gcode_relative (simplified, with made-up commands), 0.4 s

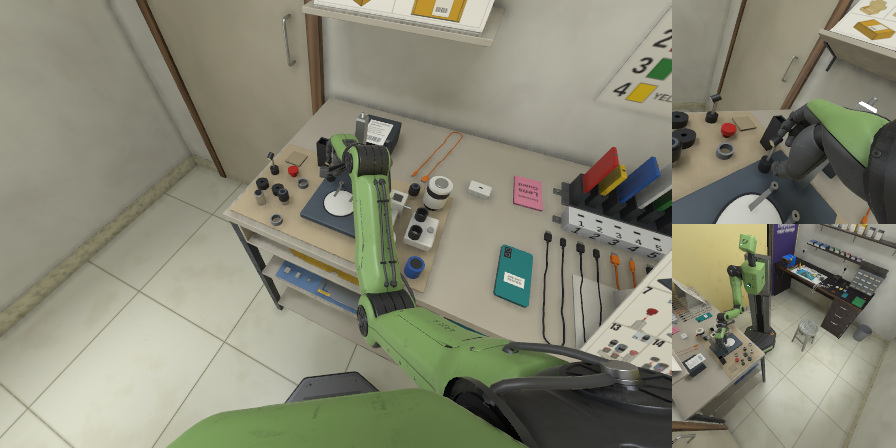R 664 -61 106, 33 16 -93, 94 3 34, 37, tips 15 23 124, 26 80 126, 7 70 125, -10 40 66. Base. Camera 116 -7 604, 58 -6 -81, -11 -99 0

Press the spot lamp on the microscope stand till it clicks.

G91 G1 X0.7 Y-0.3 Z29.0 A0.0 B0.0 C0.0 S24.6
M100 (index) -0.4 -6.4 -2.0
